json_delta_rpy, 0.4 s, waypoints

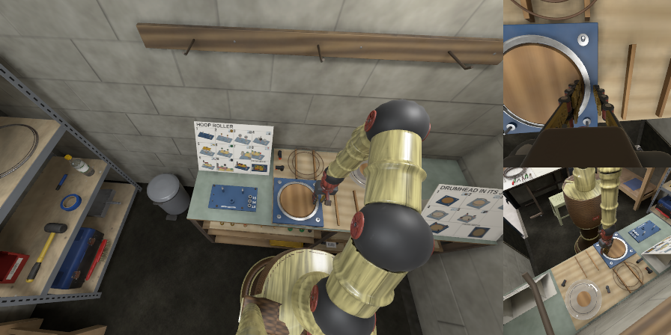R 487 -74 803, 1 -5 -100, 10 -99 5, 26. Base. Camera 45 202 1810, 49 9 -87, 17 -98 0

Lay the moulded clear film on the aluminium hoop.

{"arm": {"position": {"x": 19.2, "y": -15.5, "z": 32.3}, "rotation": {"roll": -7.3, "pitch": -0.6, "yaw": 2.4}, "grip": 0.17}, "base": {"forward": 0.6, "left": 0.7, "turn_left": 0.0}}
